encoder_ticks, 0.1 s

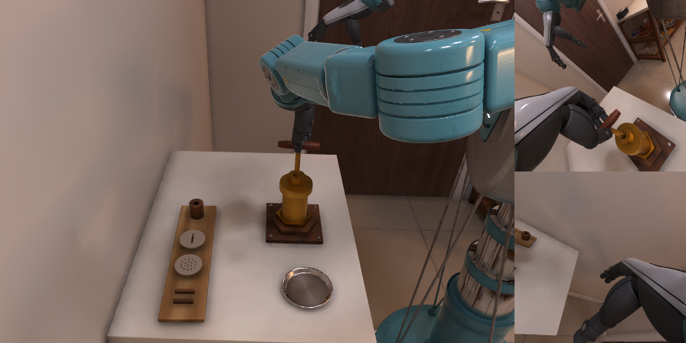R joints 76 27 -75 115 42 -97 79, 467 -67 290, 0 0 -100, 100 0 0, 96, tips 15 -13 123, 21 106 124, 4 106 125. L joints 90 57 -104 102 111 -44 -47, 445 202 213, 2 0 -100, -20 98 0, 10, tips 16 -34 124, 24 -60 125, 5 -57 125. Torso joints 406. Base. Camera 208 888 657, 35 -74 -58, -90 -44 1
2915,2353,1194,3361,2521,940,2943,96,15,-13,123,21,106,124,4,106,125,3075,2696,862,3205,3314,1546,1510,10,16,-34,124,24,-60,125,5,-57,125,406,0,0,2048

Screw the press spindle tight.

2914,2353,1193,3359,2521,942,2942,96,15,-12,123,21,106,124,4,106,125,3029,2604,930,3045,3449,1321,1152,0,17,-56,115,22,-48,120,5,-47,120,406,0,0,2048
